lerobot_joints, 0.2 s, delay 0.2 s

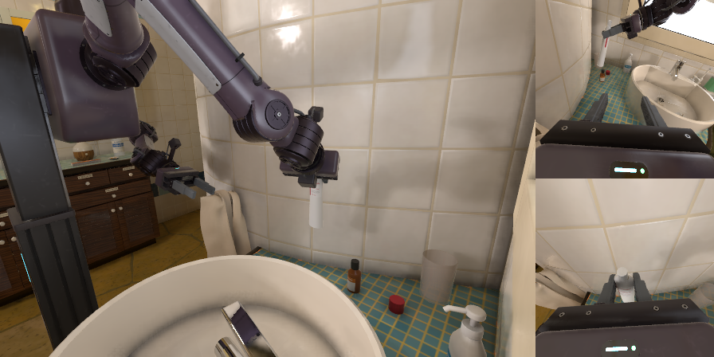R joints 51 123 -105 107 18 36 77, 334 -539 284, 79 32 -52, 36 -93 -3, 29. L joints 46 10 -115 110 21 -26 -131, 189 -274 237, 14 -95 -29, -97 -19 16, 60. Torso joints 764. Camera -176 -854 451, 71 65 -27, 67 -74 -4
{"right_j1.pos": 51.0, "right_j2.pos": 123.3, "right_j3.pos": -104.7, "right_j4.pos": 107.0, "right_j5.pos": 17.9, "right_j6.pos": 35.8, "right_j7.pos": 76.7, "right_grip.pos": 26, "left_j1.pos": 45.5, "left_j2.pos": 9.8, "left_j3.pos": -115.2, "left_j4.pos": 110.2, "left_j5.pos": 21.2, "left_j6.pos": -26.5, "left_j7.pos": -131.3, "left_grip.pos": 54, "t1.pos": 764.5}

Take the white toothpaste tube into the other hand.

{"right_j1.pos": 44.5, "right_j2.pos": 126.7, "right_j3.pos": -107.9, "right_j4.pos": 116.2, "right_j5.pos": 21.6, "right_j6.pos": 44.9, "right_j7.pos": 63.1, "right_grip.pos": 0, "left_j1.pos": 51.0, "left_j2.pos": 4.8, "left_j3.pos": -113.3, "left_j4.pos": 98.9, "left_j5.pos": 18.1, "left_j6.pos": -11.8, "left_j7.pos": -132.7, "left_grip.pos": 54, "t1.pos": 764.5}
